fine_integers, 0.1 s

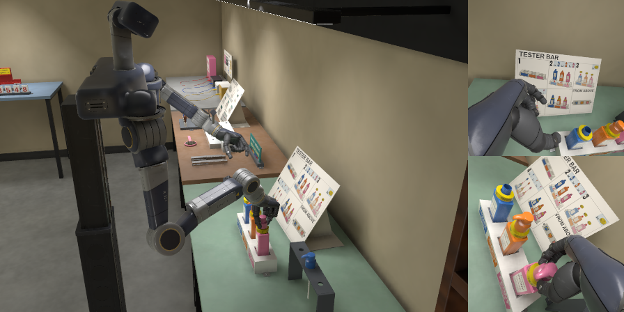R 455 -106 1019, 0 1 -100, 78 63 1, 23, tips 12 27 124, 25 64 125, 6 66 125, -10 43 56, -22 42 51. L 443 267 1128, 13 -73 -67, -99 -17 0, 37, tips 15 -11 124, 15 -83 125, 6 -43 74, -10 -41 66, -22 -39 59. Base. Camera 126 -1352 1797, 17 91 -38, 98 -18 -1
45516,-10563,101919,-13466,-28355,-111,2342,1154,2654,12372,2461,6397,12497,649,6596,12524,-1016,4254,5591,-2182,4228,5099,44331,26747,112804,18899,-15920,8411,3747,1519,-1062,12402,1462,-8291,12493,636,-4326,7390,-968,-4070,6561,-2169,-3933,5934,0,0,0

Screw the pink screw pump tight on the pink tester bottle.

45570,-10547,102478,-13467,-28350,-91,2467,1096,2497,12373,2463,6551,12500,654,6754,12526,-1053,4206,5609,-2103,4157,5125,44317,26730,112814,18897,-15919,8414,3750,1520,-1034,12402,1461,-8358,12498,634,-4329,7312,-969,-4070,6529,-2152,-3935,5940,7,0,0
